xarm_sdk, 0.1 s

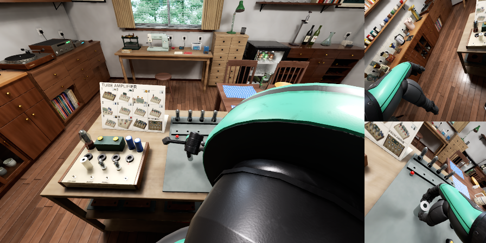R 291 -408 104, 1 -1 -100, 53 -85 1, 22, tips 15 26 124, 24 63 125, 6 62 125, -10 40 63, -21 40 56. L 310 414 494, 0 0 -100, -100 0 0, 96, tips 15 12 123, 21 -106 124, 4 -106 125, -13 -107 122, -28 -104 102. Base. Head -50 40. Camera 63 -65 660, 47 -58 -66, -77 -64 2
right.set_servo_cartesian([291.5, -408.4, 103.9, 179.3, -0.1, 32.2])
right.set_gripper_position(193)
right.move_thumb(14.8, 25.6, 124.3)
right.move_index(23.7, 62.9, 125.2)
right.move_middle(6.1, 62.0, 125.0)
right.move_ring(-9.9, 39.9, 62.6)
right.move_little(-20.9, 39.5, 56.2)
left.set_servo_cartesian([310.4, 413.5, 494.0, -179.9, 0.0, -90.1])
left.set_gripper_position(850)
left.move_thumb(15.1, 12.0, 123.1)
left.move_index(21.1, -105.7, 124.2)
left.move_middle(4.0, -106.2, 125.3)
left.move_ring(-12.5, -106.9, 121.5)
left.move_little(-28.1, -104.4, 102.2)
base.move(0.0, 0.0, 0.0)
head.move(-50.2, 40.5)

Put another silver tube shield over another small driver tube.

right.set_servo_cartesian([323.3, -372.8, 123.4, 179.6, -0.1, 39.2])
right.set_gripper_position(56)
right.move_thumb(15.8, 35.6, 122.3)
right.move_index(23.0, 58.9, 123.7)
right.move_middle(6.1, 57.6, 123.8)
right.move_ring(-9.9, 39.9, 59.8)
right.move_little(-20.5, 39.8, 54.0)
left.set_servo_cartesian([310.9, 413.7, 493.8, -180.0, 0.0, -90.1])
base.move(0.0, -0.1, 0.0)
